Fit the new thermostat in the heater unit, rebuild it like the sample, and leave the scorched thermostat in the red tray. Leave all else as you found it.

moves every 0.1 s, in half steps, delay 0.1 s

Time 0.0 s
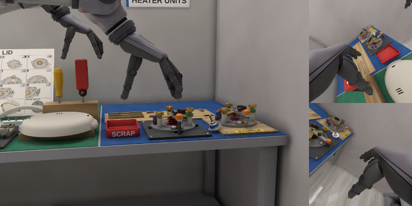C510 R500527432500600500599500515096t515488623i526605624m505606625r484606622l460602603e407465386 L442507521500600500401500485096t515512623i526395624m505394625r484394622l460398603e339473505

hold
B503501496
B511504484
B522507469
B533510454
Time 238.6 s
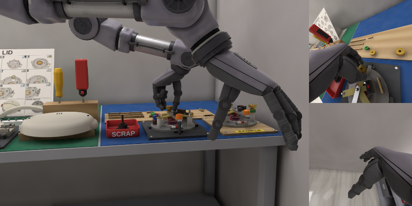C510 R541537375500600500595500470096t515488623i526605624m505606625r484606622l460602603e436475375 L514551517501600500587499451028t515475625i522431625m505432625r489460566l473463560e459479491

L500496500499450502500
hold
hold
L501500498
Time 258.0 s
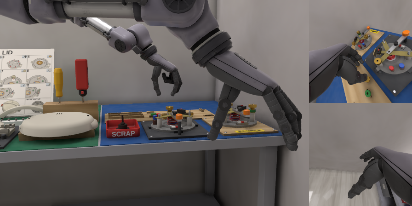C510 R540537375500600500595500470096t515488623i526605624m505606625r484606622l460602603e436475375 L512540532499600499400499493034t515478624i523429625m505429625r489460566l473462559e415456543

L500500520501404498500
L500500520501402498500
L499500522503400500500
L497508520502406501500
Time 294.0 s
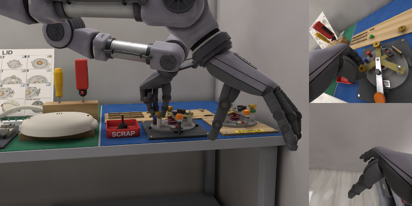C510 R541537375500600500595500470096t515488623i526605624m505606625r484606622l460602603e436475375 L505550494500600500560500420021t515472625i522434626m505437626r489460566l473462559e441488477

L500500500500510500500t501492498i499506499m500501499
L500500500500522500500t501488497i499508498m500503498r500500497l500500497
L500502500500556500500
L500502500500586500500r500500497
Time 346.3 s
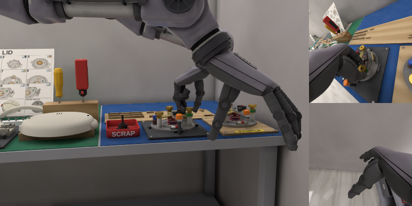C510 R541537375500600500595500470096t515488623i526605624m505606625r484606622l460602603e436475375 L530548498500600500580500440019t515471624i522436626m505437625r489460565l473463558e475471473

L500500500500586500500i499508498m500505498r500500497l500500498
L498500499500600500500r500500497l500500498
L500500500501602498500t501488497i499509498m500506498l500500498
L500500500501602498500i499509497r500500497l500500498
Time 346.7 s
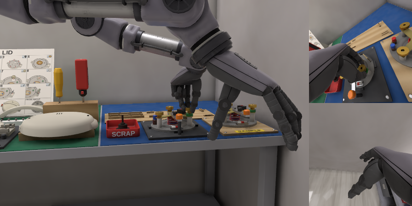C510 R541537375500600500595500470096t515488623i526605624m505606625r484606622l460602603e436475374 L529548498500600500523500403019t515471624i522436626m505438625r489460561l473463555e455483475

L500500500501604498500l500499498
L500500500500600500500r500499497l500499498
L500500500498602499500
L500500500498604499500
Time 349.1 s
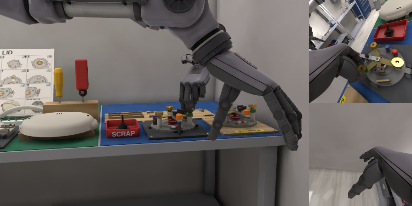C510 R541537375500600500595500470096t515488623i526605624m505606625r484606622l460602603e436475375 L530548498500600500552500586019t515471624i522437625m505438625r488457556l472460551e478464495

Lt500494498i500504499m500502499
L499500502500496500500t501500500i500499500m500500501
L500500500500486500500t501500500m500499500
L500500500500472500500t501500500i500499500
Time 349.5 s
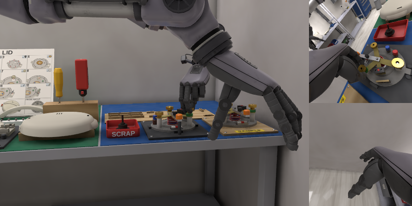C510 R541537374500600500595500470096t515488623i526605624m505606625r484606622l460602603e436475375 L530548498500600500548500588021t515473624i522435625m505437626r488457556l472460551e476466497

L499502502500442500500t500501500i500499500m500499499
L500502503500414500500t500501500i500498500m500498500
L497500500498402499500t500503500i500497500m500497500
L498498499498398499500t500502500m500498500
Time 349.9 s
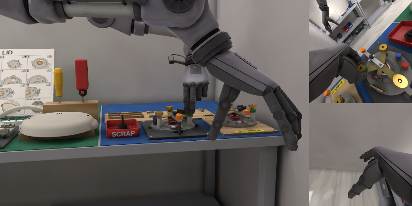C510 R540537375500600500595500470096t515488623i526605624m505606625r484606622l460602603e436475374 L530549498500600501493499600025t515474624i522433626m505434625r488457556l472460551e457473511

L498498499498398499500m500498500
L501500498497398498500m500498500r500501503l500501502
L501500498498400496500r500502504l500501504
L501500498500400497500r500502506l501502505
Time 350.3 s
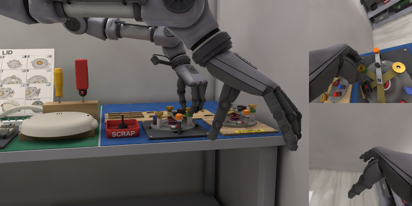C510 R541537375500600500595500470096t515488623i526605624m505606625r484606622l460602603e436475374 L529549498499600500427499568028t515475624i522431626m505432625r488459558l473461553e437477519

L500498497500400497500r500501506l500501505
L501498498500404497500r500500505l500501504
L501500498501400498500r500500503l500500503
L501500498502396497500r500500502
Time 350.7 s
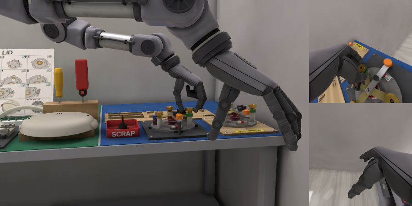C510 R540537375500600500595500470096t515488623i526605624m505606625r484606622l460602603e436475375 L529548498499600499400499501028t515475624i522431626m505432625r489460565l473462558e426484507

L503500500502398497500l500500501
L503500500503398500500
L503500500503396500500
L502498497503398500500
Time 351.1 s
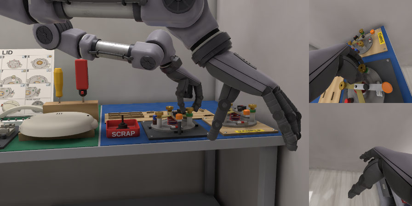C510 R541537374500600500595500470096t515488623i526605624m505606625r484606622l460602603e436475375 L529549498500600499427499432028t515475624i522431626m505432625r489460566l473462559e430489490

L501498498502396501500
L503498500502398501500
L503500500502398501500
L501500498502398501500
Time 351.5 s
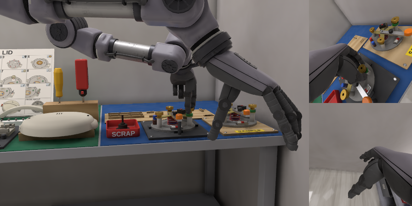C510 R540537375500600500595500470096t515488623i526605624m505606625r484606622l460602603e436475375 L529549498501600499495499400029t515475624i522431626m505432625r489460566l473462559e447487478

L501498498502396501500
L502498501502398501500
L502496501500396503500
L502496501500398503500
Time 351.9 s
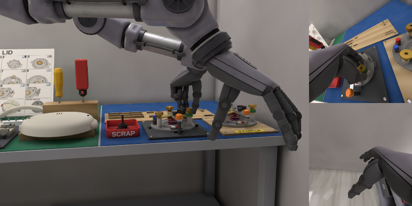C510 R540537375500600500595500470096t515488623i526605624m505606625r484606622l460602603e436475375 L529549498501600500566499425029t515475624i522431626m505432625r489460566l473462559e468476473

L500496500500432503500
L498496499499472502500
L497500498
hold
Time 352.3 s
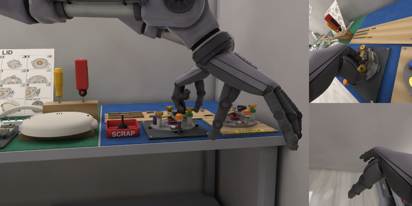C510 R540537375500600500595500470096t515488623i526605624m505606625r484606622l460602603e436475375 L529549498500600500586500448029t515475624i522431626m505432625r489460566l473462559e477469473

Lt500499500i500502500m500501500
Lt500495500i499505500m500504500
Li499506500m500505500
L502500501500502500500t500495500i499506500m500505500
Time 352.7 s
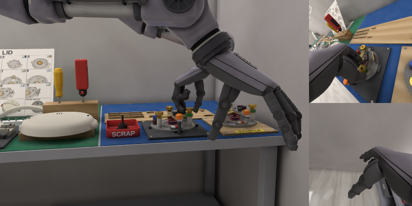C510 R541537375500600500595500470096t515488623i526605624m505606625r484606622l460602603e436475375 L529548498500600500585500448022t515473625i522435626m505435625r489460566l473462559e477469473

Lt500501500i500501500m500505500
L500500500500502500500i500501499m500502500
L500500500500502500500t501494498i500505498m500501499
L501500498500508500500t501488497i499507498m500503498r500500497l500500498
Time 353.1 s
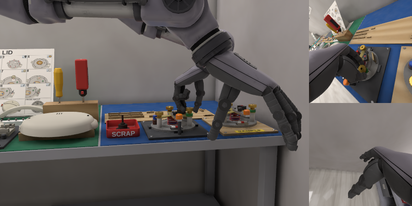C510 R540537375500600500595500470096t515488623i526605624m505606625r484606622l460602603e436475375 L529548498500600500585500447021t515473624i522436625m505438625r489460566l473462559e477469473

L501500498500518500500
L500500500500548500500r500500497l500500497
L500500500500582500500i499507499r500500497
L498500499501596498500i499508498m500504498l500500498
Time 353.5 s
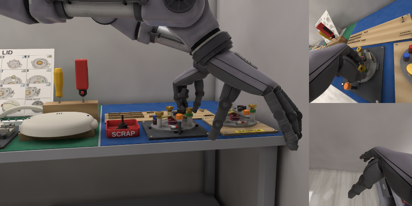C510 R541537375500600500595500470096t515488623i526605624m505606625r484606622l460602603e436475375 L530548498500600500560500420019t515471624i522436626m505437625r489460562l473462556e467477473

L498500499501600498500t501488497m500505498r500500497l500500498
L498500499500602500500t501487497i499509497r500499497l500500498
L500500500500604500500l500499498
L500500500501604498500r500499498l500499498
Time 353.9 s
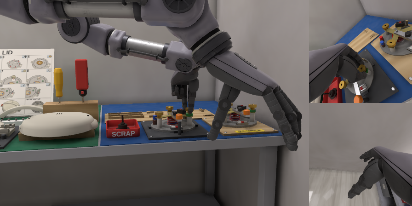C510 R541537375500600500595500470096t515488623i526605624m505606625r484606622l460602603e436475374 L529548498499600500490500401019t515471624i522436626m505438625r488459558l473462554e446487478

L500500500501604498500r500499498l500499498
L500500500498602499500
L500500500498602499500
L500500500498602499500r500499499l500499499
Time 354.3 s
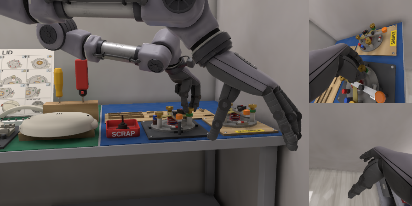C510 R540537375500600500595500470096t515488623i526605624m505606625r484606622l460602603e436475374 L530548498499600500423500436019t515471624i522436626m505438625r488458556l473461552e430489491

L500500500498604499500
L500500500498604499500
L500500500497602500500
L500502500497602500500
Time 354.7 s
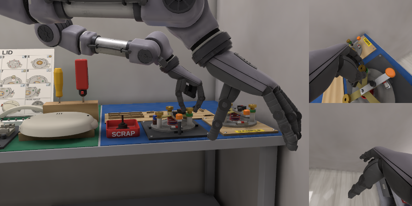C510 R541537375500600500595500470096t515488623i526605624m505606625r484606622l460602603e436475375 L530548498500600501400499508019t515471624i522436626m505438625r488457556l472460551e426484508

L500502500497600500500
L497500500499598502500
L497500500499598502500
L499502502499598502500
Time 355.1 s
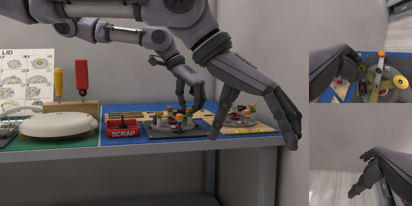C510 R541537375500600500595500470096t515488623i526605624m505606625r484606622l460602603e436475375 L530549498500600502432499573019t515471624i522436626m505438625r488457556l472460551e437476519

L499502502498600503500
L499500502498602503500
L499500502499604502500
L499502502499600502500
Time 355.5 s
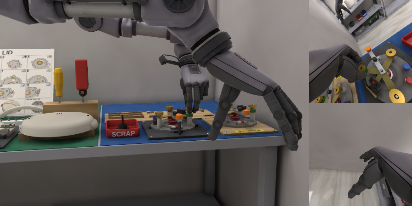C510 R541537375500600500595500470096t515488623i526605624m505606625r484606622l460602603e436475375 L530549498501600501501499600019t515471624i522436626m505438625r488457556l472460551e458472510

L500502500500594503500
L498500499500578503500
L497498498500542503500
hold
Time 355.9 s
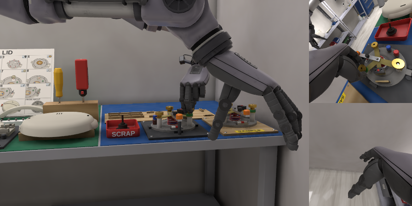C510 R541537375500600500595500470096t515488623i526605624m505606625r484606622l460602603e436475375 L530548498501600499552500586019t515471624i522436626m505438625r488457556l472460551e477465496

hold
hold
hold
Lt500492498i500505499m500503499
L500500500502496501500t500499500i500501500m500501500
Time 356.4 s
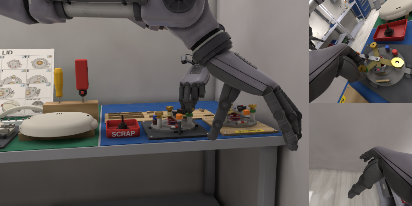C510 R541537375500600500595500470096t515488623i526605624m505606625r484606622l460602603e436475375 L530548498500600500552500585019t515471625i522437626m505438625r488457556l472460551e477465496

L500500500500486500500t500501500i500499500m500499500
L500502500500472500500
L499502502500442500500i500499500m500499500
L500502503500414500500t500501500i500499500m500499500
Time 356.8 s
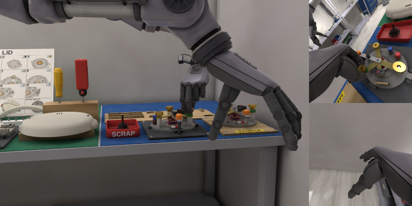C510 R541537374500600500595500470096t515488623i526605624m505606625r484606622l460602603e436475374 L530549498500600501530499595022t514473625i522435626m505437625r488457556l472460551e469469502

L496500502498400499500t500503500i500496500m500496500
L498498499498398499500
L498500499498398499500
L500500500498396496500t501500500m500499500r500502504l500501504
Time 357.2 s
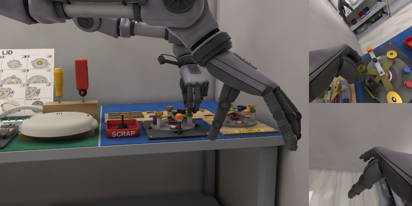C510 R541537375500600500595500470096t515488623i526605624m505606625r484606622l460602603e436475374 L529549498498600501457498590029t514476625i522431626m505433625r488457556l472460551e446475517

L500500500498398496500m500499500r500503506
L501500498500402497500r500502508l500501505
L501500498500402497500t500499500l500501504
L501498498500402497500r500500504l500501504
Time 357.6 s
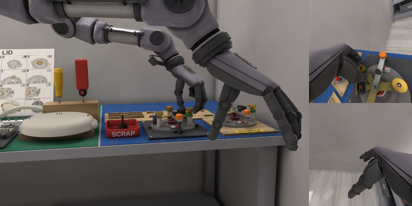C510 R540537374500600500595500470096t515488623i526605624m505606625r484606622l460602603e436475374 L529549498499600499407499537029t515475625i522431626m505432625r489460564l473462557e430480515

L501498498501400498500
L501500498503398500500
L500502500504396498500r500500501
L503500500504396498500
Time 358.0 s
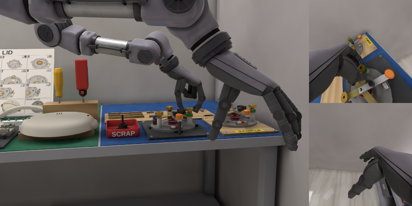C510 R540537375500600500595500470096t515488623i526605624m505606625r484606622l460602603e436475375 L529549498499600499407499464028t515475625i522431626m505432625r489460566l473462559e426487498

L503500500503398500500
L503498500503398500500
L502498501503396500500
L501500498502398501500
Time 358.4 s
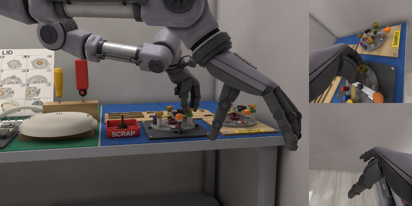C510 R540537375500600500595500470096t515488623i526605624m505606625r484606622l460602603e436475375 L529549498501600499458499409028t515475625i522431626m505432625r489460566l473462559e437489483

L503500500502398501500
L501498498502396501500
L500498500500398503500
L502498501500400503500
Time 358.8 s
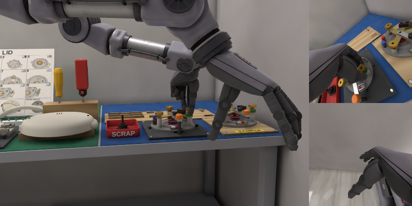C510 R541537375500600500595500470096t515488623i526605624m505606625r484606622l460602603e436475375 L529549498501600499533499406028t515475625i522431626m505432625r489460566l473462559e457482475

L502496501500398503500
L500496500500400503500
L500496500500432503500
L500496500500472503500
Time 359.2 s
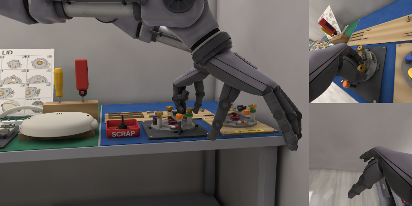C510 R541537375500600500595500470096t515488623i526605624m505606625r484606622l460602603e436475375 L530548498501600500584499446028t515475625i522431626m505432625r489460566l473462559e477469473

hold
hold
Lt500498500i500503500
Lt500494500i499507500m500504501
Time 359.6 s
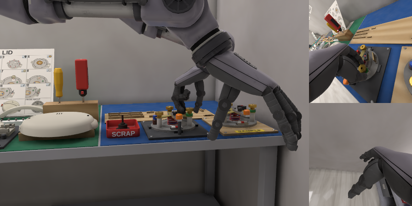C510 R541537375500600500595500470096t515488623i526605624m505606625r484606622l460602603e436475375 L529548498500600500585500448027t515474625i522432626m505432625r489460566l473462559e478468473

L500500500500502500500
Lt500499499i499507499m500505500
L500502500500502500500t500500499i500502499m500506499
L500502500500504500500m500506500
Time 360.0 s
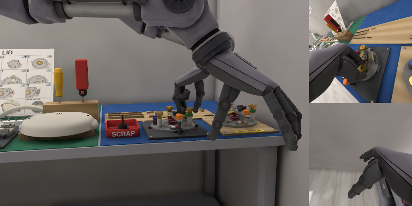C510 R540537375500600500595500470096t515488623i526605624m505606625r484606622l460602603e436475375 L529549498500600500585500447021t515473624i522436626m505438625r489460566l473462559e478468473

L500500500500510500500t500498500i500503499m500501500
L500500500500522500500t501493499i499506499m500502499r500500499l500500499
L501500498500554500500t501487497i499508498m500503497r500500497l500500497
L501500498500586500500t501486496i499509497m500505497
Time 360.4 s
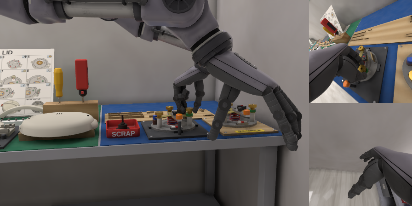C510 R541537375500600500595500470096t515488623i526605624m505606625r484606622l460602603e436475375 L530549498500600500571500430019t515472624i522436626m505438626r489460565l473462558e471474473

L500500500500600500500m500506497r500500497l500500498
L500500500500602500500r500500497l500500498
L500500500501602498500l500500498
L500500500500604497500r500500497l500500498
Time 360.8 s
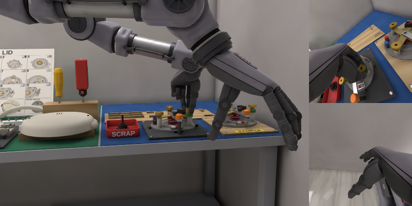C510 R541537375500600500595500470096t515488623i526605624m505606625r484606622l460602603e436475374 L529549498500600500504500400019t515471624i522437626m505438625r489460561l473462555e450486476

L500500500498602499500
L500500500500604500500r500499497l500499498
L500500500500602500500
L500500500498602499500
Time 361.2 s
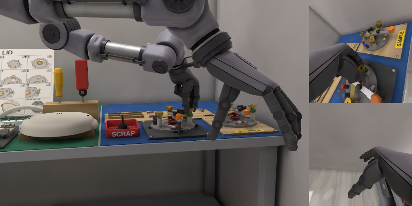C510 R541537375500600500595500470096t515488623i526605624m505606625r484606622l460602603e436475374 L530549498499600500434500425019t515471624i522436626m505438625r488459558l473461553e432489487

L498500499498604499500r500499498l500499498
L498500499498604499500
L500500500498600499500
L500500500497600500500
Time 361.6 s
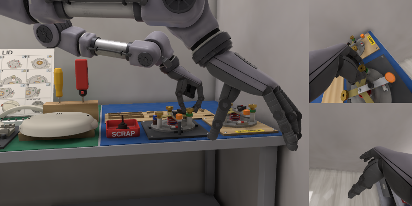C510 R541537375500600500595500470096t515488623i526605624m505606625r484606622l460602603e436475375 L530549498500600501400500492019t515471624i522436626m505438625r488458556l472460551e426485504

L500500500497602500500
L498500499497598500500
L497500500499598502500
L499500502499598502500
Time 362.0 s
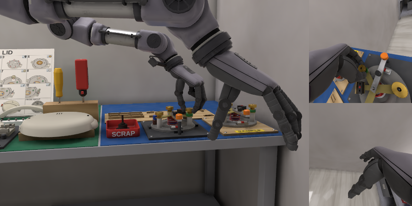C510 R541537375500600500595500470096t515488623i526605624m505606625r484606622l460602603e436475375 L530549498500600501422499562019t515471624i522436625m505438625r488458556l472460551e434478518

L499500502498600503500
L499500502498602503500
L499500502499604502500
L497500500499602502500
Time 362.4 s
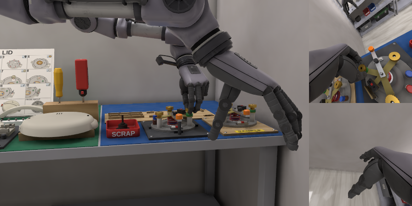C510 R541537375500600500595500470096t515488623i526605624m505606625r484606622l460602603e436475375 L530549498501600501485500599018t516471624i522436626m505439625r488458556l472460551e454473513

L497500500500598503500t498489497i499511497m500504498r500499500l500499500
L497500500502592501500
L497498500502572501500
L494498501500536503500
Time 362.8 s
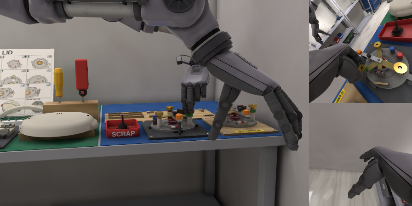C510 R541537374500600500595500470096t515488623i526605624m505606625r484606622l460602603e436475375 L530549498501600499548500588018t516471624i522436626m505440624r488457556l472460551e476465497

L496500502
hold
hold
Lt500493499i500504499m500501500
L499500502502496501500t500499500i500499500m500500501
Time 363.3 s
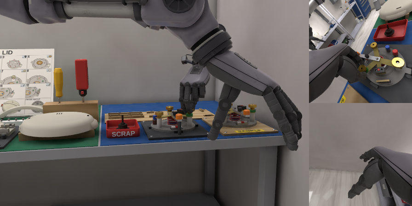C510 R541537375500600500595500470096t515488623i526605624m505606625r484606622l460602603e436475375 L530549498500600500552500585018t515472624i522437626m505440624r488457556l472460551e479464495

L499500502500486500500t500501500m500499500
L499502502501474498500
L498502503501444498500t500501500i500499500m500499499
L500502503500418500500m500499500
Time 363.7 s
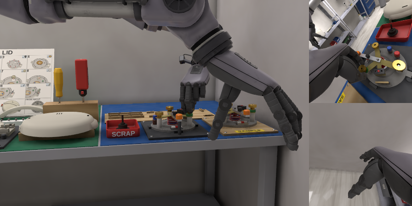C510 R541537374500600500595500470096t515488623i526605624m505606625r484606622l460602603e436475374 L530549498500600501538499592022t515474624i522435626m505438624r488457556l472460551e469469502

L499500502498406499500t500503500i500497500m500497500
L500500500498402499500t500501500
L498500499497402498500m500499499
L500498497498404496500
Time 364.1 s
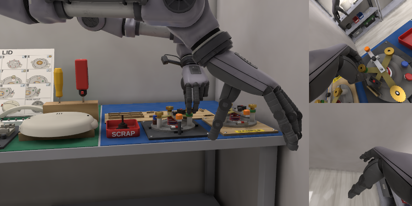C510 R540537375500600500595500470096t515488623i526605624m505606625r484606622l460602603e436475374 L529549498499600501470498595027t515475624i522432626m505434625r488457556l472460551e448474516

L500498497500402497500
L500498497497400498500
L500498497498402496500
L500498497500410497500
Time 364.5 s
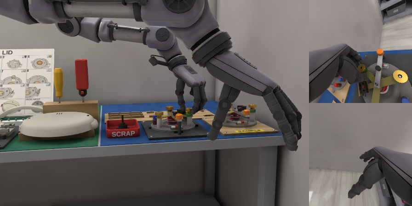C510 R540537375500600500595500470096t515488623i526605624m505606625r484606622l460602603e436475374 L529549498498600500415499552027t515475624i522432626m505434624r488457556l472460551e431479516

L501498496500442497500
Lm500499501r500501502l500501501
L503498500500496497500
Li500499500r500501504l500501503
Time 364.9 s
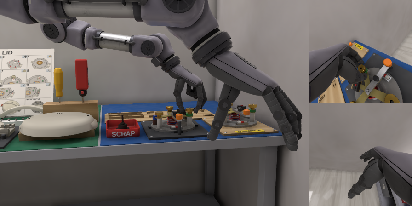C510 R541537375500600500595500470096t515488623i526605624m505606625r484606622l460602603e436475375 L529549498500600500402500520027t515475624i522432626m505434624r488458557l472460551e427482511

Lr500501505l500501504
Lt500497500i500504500m500501501r500502508l501502507
Lt500494500i499507500m500504501
Li499507499m500505500
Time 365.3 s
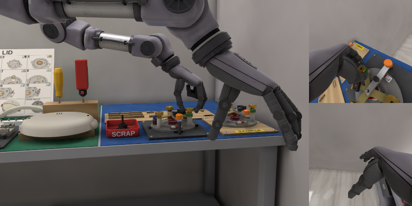C510 R541537375500600500595500470096t515488623i526605624m505606625r484606622l460602603e436475375 L530549498500600500402500520025t515474625i522434626m505434626r489460564l473462557e427482511

L500500500500502500500t500499500i499507500m500506500
Lt500498499i500503499m500502499
L499500502500502500500t501492498i500505498m500503498r500500499
L497502500500504500500t501486496i500506497m500504497r500500497l500500498
